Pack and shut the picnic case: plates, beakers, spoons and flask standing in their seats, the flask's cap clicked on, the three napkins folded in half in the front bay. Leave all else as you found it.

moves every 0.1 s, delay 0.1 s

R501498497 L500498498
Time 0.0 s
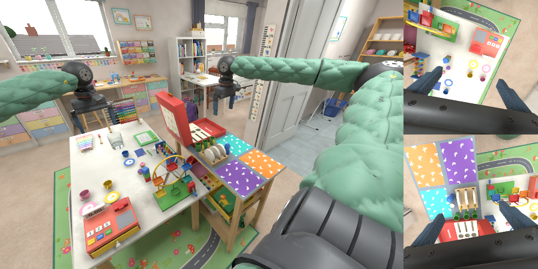C532 R530586437500600500426500432110e636530365 L392586394500600500426500433110e352549274 E458532

R493498489 L498499485
R481499477 L495499466
R473499468 L492499452
R470498465 L491499447
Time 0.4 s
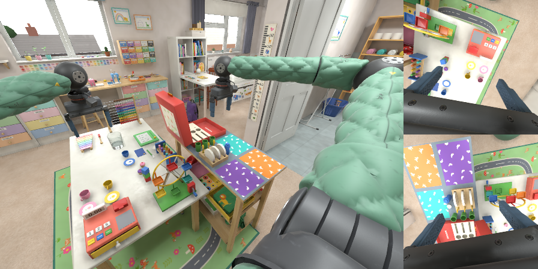C533 R524586431500600500426500432110e634528365 L391587385500600500426500433110e347549268 E458532

R470499465 L492500447
R471500468 L494500450
R472501470 L495500451
R472501469 L494500451
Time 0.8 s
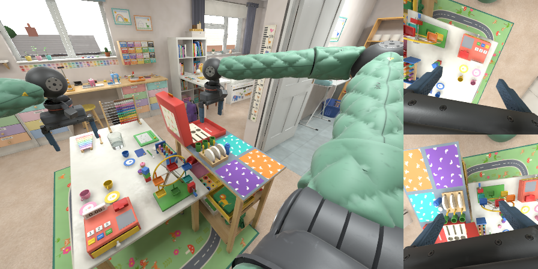C532 R512587418500600500426500432110e629519368 L388587365500600500426500432110e337551253 E458532

R470499467 L493500449
R470499467 L492500449
R470499466 L492499448
R470499466 L492499448
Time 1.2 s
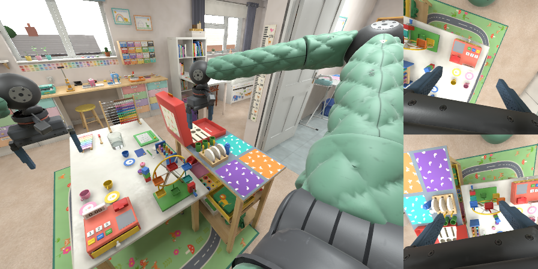C532 R499587405500600500426500432110e620508369 L385588344500600500426500433110e329553235 E458532

R470499468 L493499449e488502459
R471500469 L494500450
R471500468 L494500451
R471499468 L493499450
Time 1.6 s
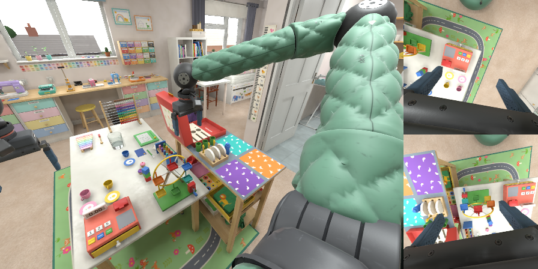C532 R487587392500600500426500432110e608497372 L383588323500600500426500433110e324553216 E458532

R471499468 L492500450
R470500467 L492500449
R470500467 L493500450e497504453
R470500467e455482507 L493500449e499502450
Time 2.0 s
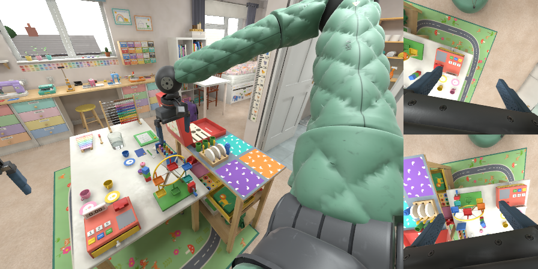C532 R474588379500600500426500432110e594487373 L380588302500600500426500433110e321555195 E458532

R478499476 L495500462500500500500
R491500489 L498500482
hold
R503500502
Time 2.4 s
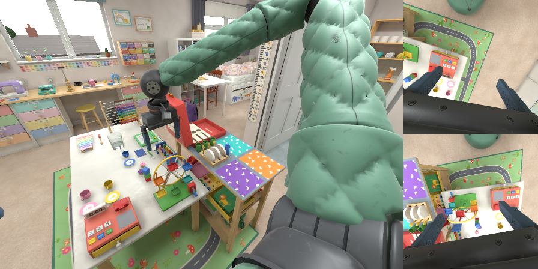C532 R467589371500600500426501432110e583481375 L378589290500600501426500433110e322556180 E458532

R502499501
hold
L501498498
R501496497 L501497497
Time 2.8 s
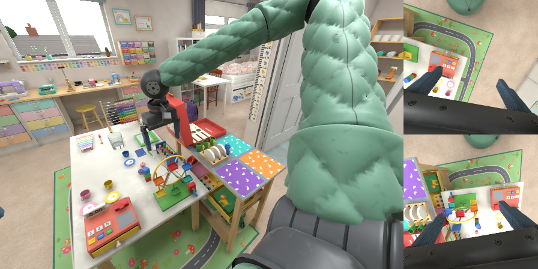C532 R467589371500600500426500432110e582482374 L378589290500600500426500433110e321556179 E458532

hold
hold
hold
hold
R501498499 E488503
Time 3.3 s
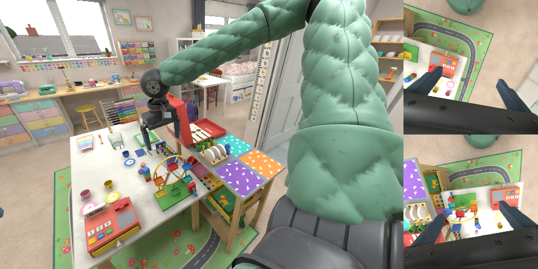C532 R467588371500600500426500432110e583481374 L378589290500600500426500433110e321556180 E458532

E462510
E429520
E398528
E382533
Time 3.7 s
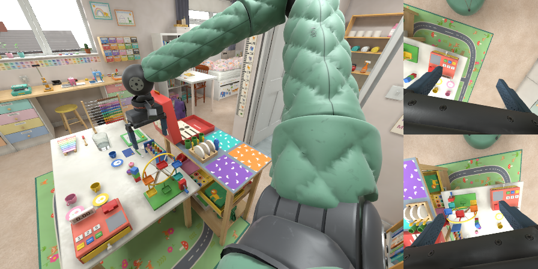C534 R450588365500600500435500424110e564481383 L372588274500600500435500424110e329555158 E451534

E384532
E405526
E438517
hold
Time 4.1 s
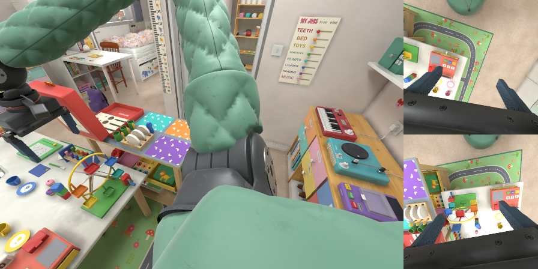C542 R392585326500600500478500403110e486478395 L365585209500600500478500403110e381552086 E423541

hold
hold
hold
hold
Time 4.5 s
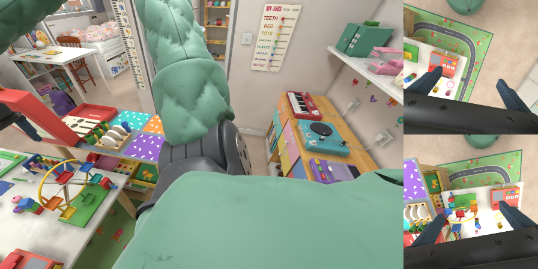C543 R382584314500600500489500401110e468477392 L368585194500600500488500401110e398552074 E417543

hold
R501499500500518500500
R501499500500535500500e493495493
R501499500500542501500e493500497
R501500500500542501500e493500497
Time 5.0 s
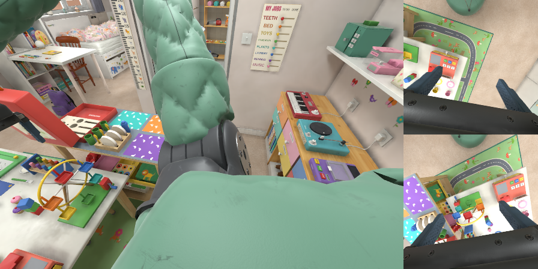C543 R382584314500600500457500410110e468475391 L368585194500600500488500401110e398552074 E417543

R501499501500543500500e492503499
R501499501500543500500e492499496
R501500501500542500500e492503500
R501499500500541500500e492502498
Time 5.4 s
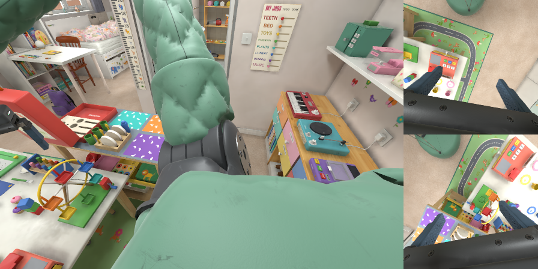C543 R382584314500600500412500452110e468475390 L368585194500600500488500401110e398552074 E417543

R501500500500543500500
R501498500500539501500
R501498499500524501500
R501498499500510500500
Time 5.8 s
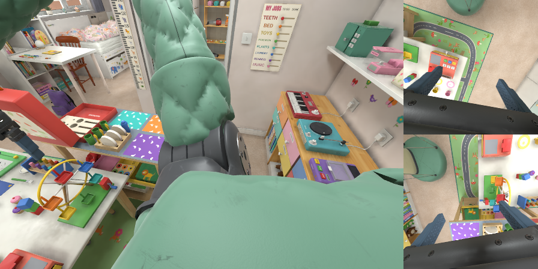C543 R382585314500600500400499508110e468472387 L369584194500600500488500401110e398552074 E417543

R501499500
hold
hold
hold
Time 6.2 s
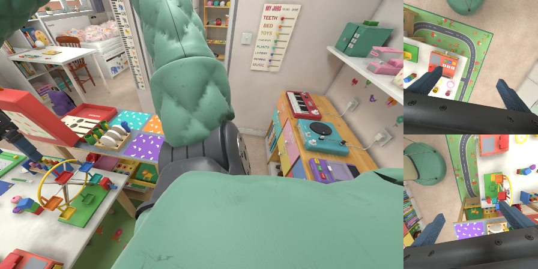C543 R382585314500600500401500512110e468470386 L368585194500600500488500401110e398552074 E417543

R502499500
hold
R501499500
hold
hold
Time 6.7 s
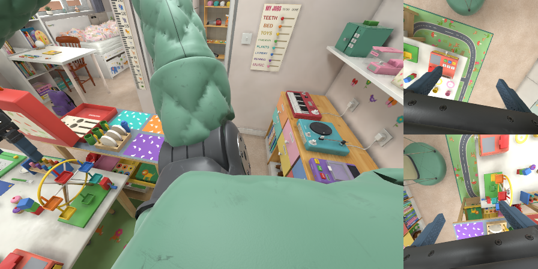C543 R382585314500600500401500512110e468470386 L368584194500600500488500401110e398552074 E417543

hold
E506501
E525505
E554511
E586518
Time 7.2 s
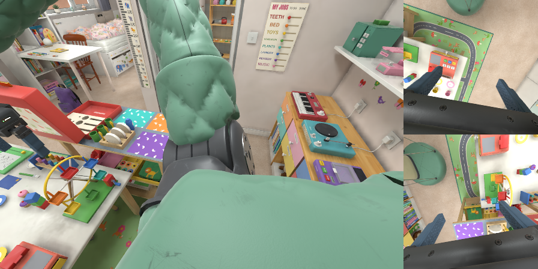C544 R387585320500600500401500517110e477470388 L367584201500600500483500401110e390552080 E420544

E615524
E638528
E653531
E658533
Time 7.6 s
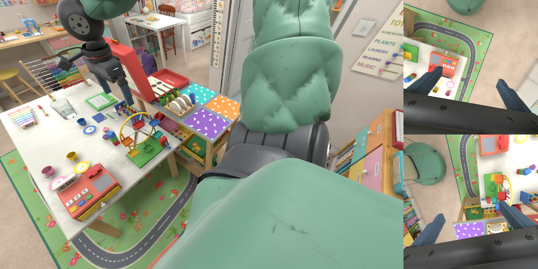C550 R443582365500600500421500562110e554468382 L370582270500600500439500421110e332549152 E448549

E655532
R501499499 E643530
E621525
E591519
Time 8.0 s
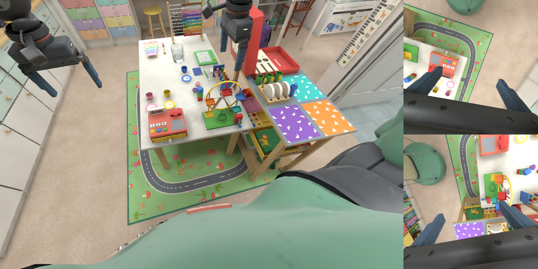C558 R537580375500600500474500597110e636465322 L420580344500600500403500474110e319547272 E485557

E557512
hold
hold
hold
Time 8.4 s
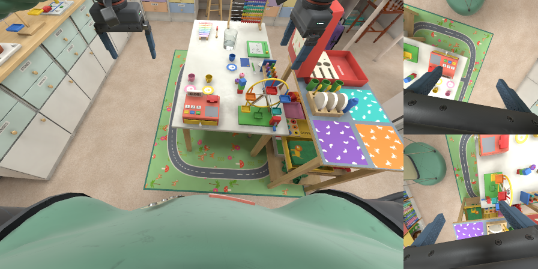C561 R572579363500600500499500600110e654464286 L451579361500600500400500499110e335546317 E500560

hold
hold
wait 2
B500498500
B499493500
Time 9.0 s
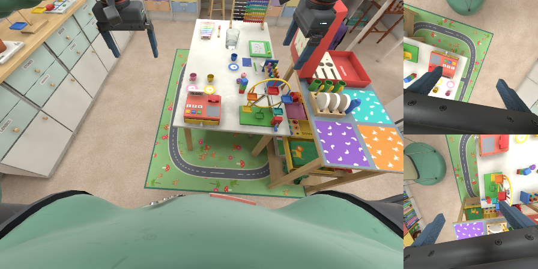C561 R572579362500600500500500600110e654464285 L452579362500600500400500500110e336546318 E500560

B497487500
B496481500
B495475500
B494469500
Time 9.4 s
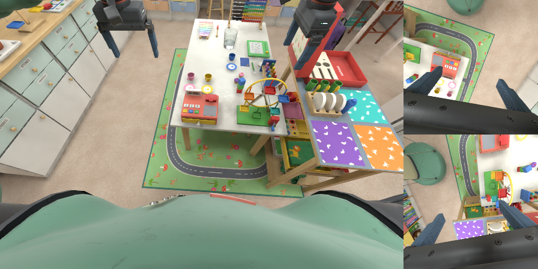C561 R573579362500600500500500600110e654465285 L452579362500600500400500500110e336546319 E500560

B494464500
B493459500
B492455500
B490450500
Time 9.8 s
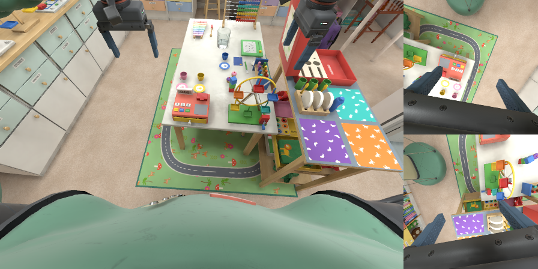C561 R573579362500600500500500600110e653465285 L452579362500600500400500500110e334546319 E500560

B490447500
B490444500
B489440500
B488439500
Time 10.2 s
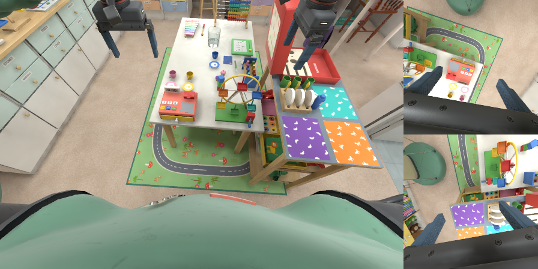C561 R573579362500600500500500600110e652464286 L452579362500600500400500500110e333546319 E500560

B488436500
B488437500
B488436500
B488435500
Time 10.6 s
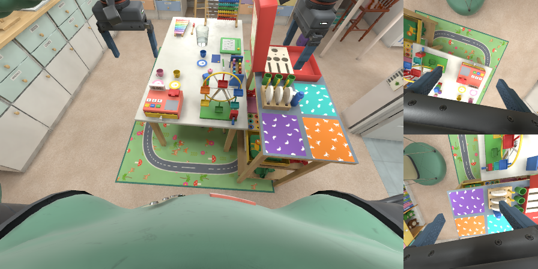C561 R572579362500600500500500600110e651464286 L452579362500600500400500500110e332546319 E500560

B488436500
B488436499
B489438500
B489442500
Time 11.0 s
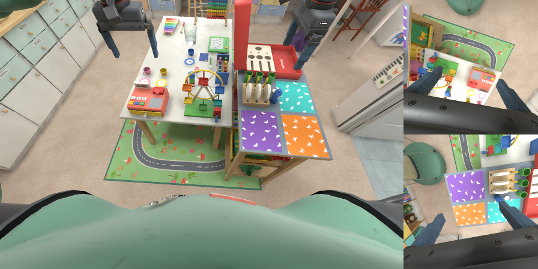C561 R572579362500600500500500600110e651464286 L452579362500600500400500500110e332546319 E500560

B489443500
B490448500
B491452500
B492456500
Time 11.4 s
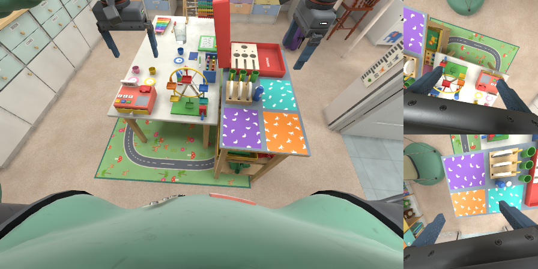C561 R572579362500600500500500600110e651464286 L452579362500600500400500500110e332546319 E500560

B493460500
B494466500
B495471500
B496477500
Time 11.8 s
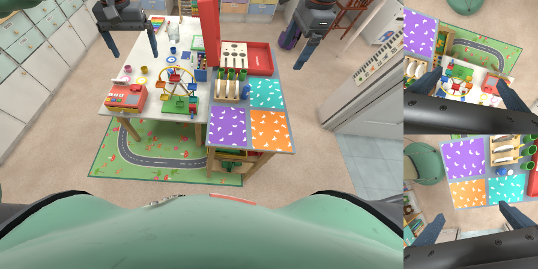C561 R572579363500600500500500600110e652464286 L451579362500600500400500500110e333546319 E500560

B496482500
B497488500
hold
B500497501
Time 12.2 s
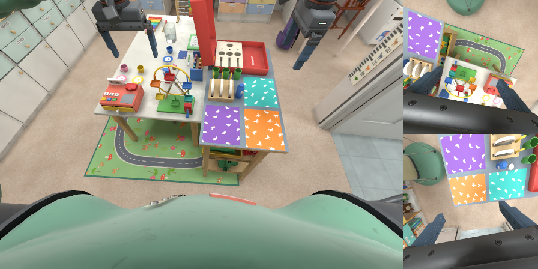C561 R572579362500600500500500600110e653464286 L451579362500600500400500500110e334546318 E500560

B499493504
B497486508
B495479512
B494472515
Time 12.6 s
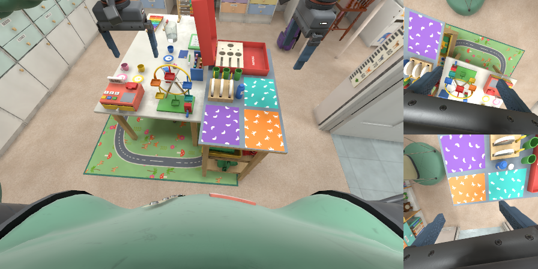C561 R573579362501600500500500600110e655464284 L452579362500600500400500500110e337546319 E500560

B493466518
B492461521
B491454525
B490451527
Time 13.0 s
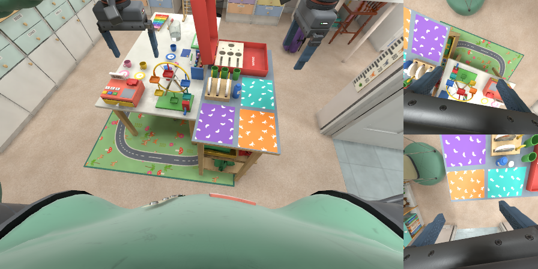C561 R573579362500600500500500600110e653465284 L452579362500600500400500500110e335546321 E500560

B489446530
B489442532
B488440532
B488439533
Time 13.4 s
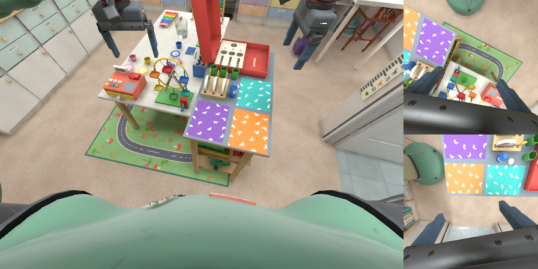C561 R573579362500600500500500600110e653464284 L452579362500600500400500500110e335546321 E500560

B488437534
B488437534
B488436535
B488439533
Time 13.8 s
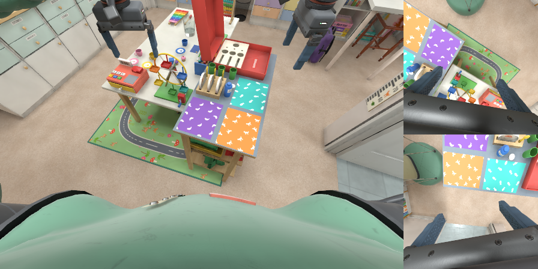C561 R572579363500600500500500600110e652464284 L452579362500600500400500500110e334546322 E500560

B488440532
B489444530
B490447529
B490451527
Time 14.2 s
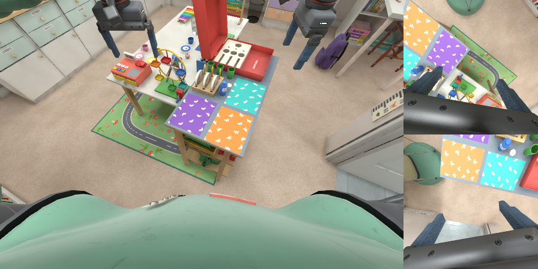C561 R572579363500600500500500600110e652465285 L452579362500600500400500500110e333546321 E500560

B491457524
B492462521
B493467517
B494473514
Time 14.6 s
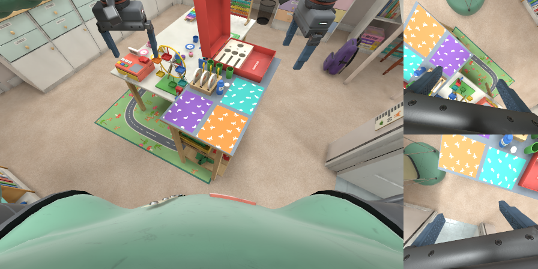C561 R572579363500600500500500600110e652464285 L451579362500600500400500500110e334546320 E500560

B496481511
B498487508
B499494503
hold
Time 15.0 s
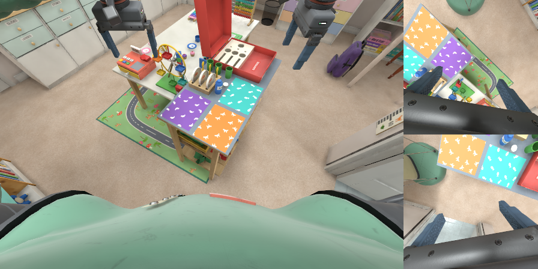C561 R572579363500600500500500600110e653464286 L451579362500600500400500500110e334546319 E500560

hold
hold
hold
hold
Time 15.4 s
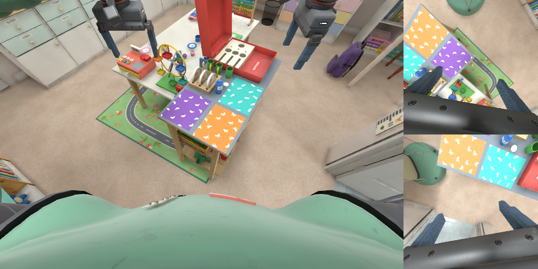C561 R573579362500600500500500600110e655464285 L452579362500600500400500500110e336546318 E500560

hold
hold
hold
hold
B500497502
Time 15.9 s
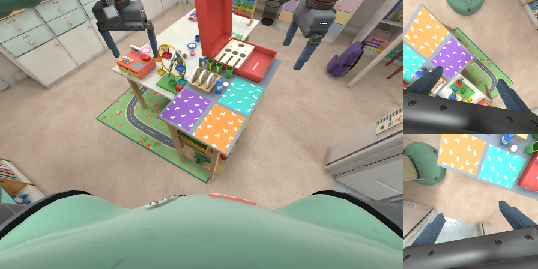C561 R572579362500600500500500600110e654464285 L452579362500600500400500500110e336546318 E500560

B499491507
B498484513
B497477519
B497470525
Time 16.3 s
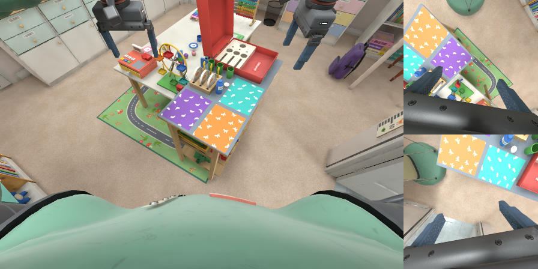C561 R573579362501600500500500600110e656464285 L452579362500600500400500500110e337546318 E500560

B496463531
B496457535
B495451540
B495447544
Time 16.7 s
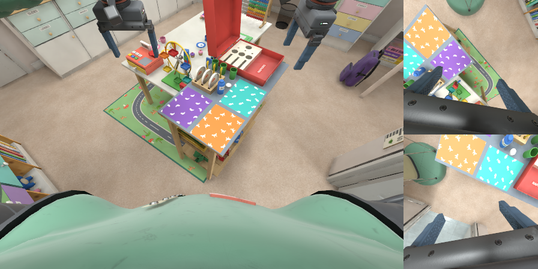C561 R573579362500600500500500600110e655465285 L452579362500600500400500500110e337546319 E500560

B495445546
B495440549
B495438550
B495437551
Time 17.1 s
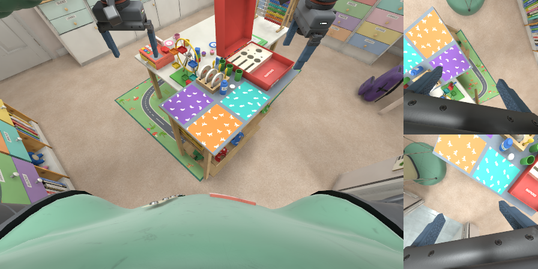C561 R573579363500600500500500600110e655464286 L452579362500600500400500500110e336546319 E500560

B495436552
B495438551
B494439551
B495441549
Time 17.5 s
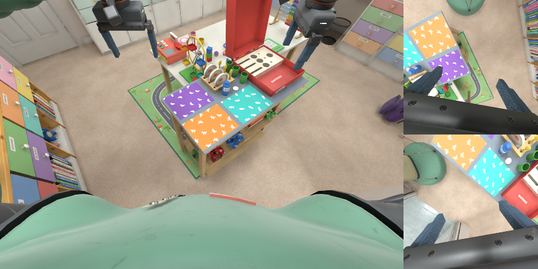C561 R572579363500600500500500600110e654464286 L452579362500600500400500500110e335546319 E500560

B495445545
B495448543
B496454538
B496460533
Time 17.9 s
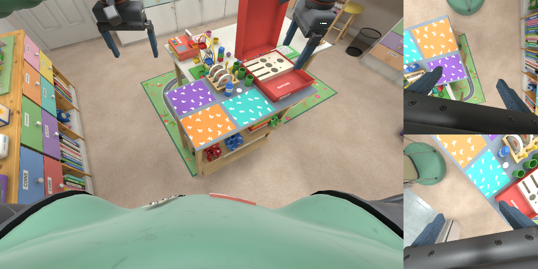C561 R572579363500600500500500600110e654464286 L452579362500600500400500500110e335546319 E500560

B496465528
B497472523
B498480517
B499487511
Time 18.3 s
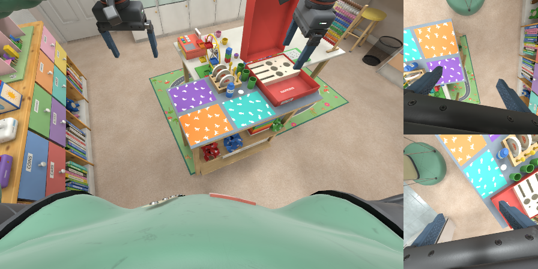C561 R572579363500600500500500600110e653464286 L451579362500600500400500500110e335546318 E500560

hold
B500496502
B501492503
B502485507
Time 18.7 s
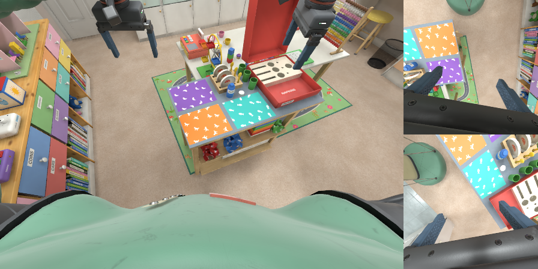C561 R572579363500600500500500600110e654464286 L451579362500600500400500500110e335546318 E500560

B503479509
B504473511
B504467514
B505462516
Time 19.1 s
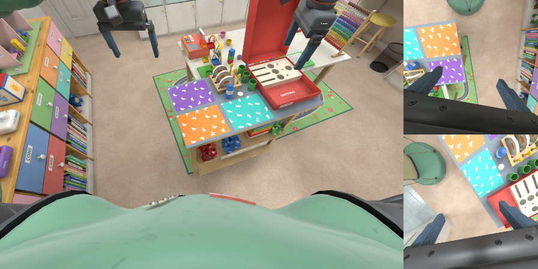C561 R573579363500600500500500600110e656465285 L453579362500600500400500500110e337546319 E500560

B506456519
B507452520
B508448522
B508444524
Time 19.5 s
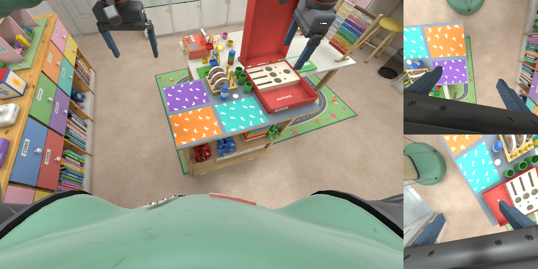C561 R573579363500600500500500600110e655465286 L452579362500600500400500500110e336546319 E500560

B509441525
B509438526
B509437527
B509436527
